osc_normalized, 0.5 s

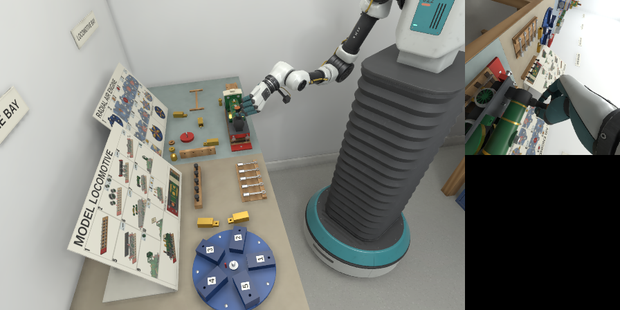R 526 -358 995, 69 -58 -43, 65 76 -1, 4, tips 15 32 124, 16 58 126, 7 45 64, -10 43 57, -21 41 52. Base. Camera 1021 333 1553, -40 -62 -67, -80 60 -8

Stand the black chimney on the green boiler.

[0.000, 0.000, 0.000, 0.000, 0.000, 0.000, 0.78, -0.012, -0.103, 0.020, -0.019, 0.108, 0.024, 0.000, 0.001, 0.009, 0.001, -0.001, 0.010, -0.003, 0.000, 0.005, 0.000, 0.000, 0.000]
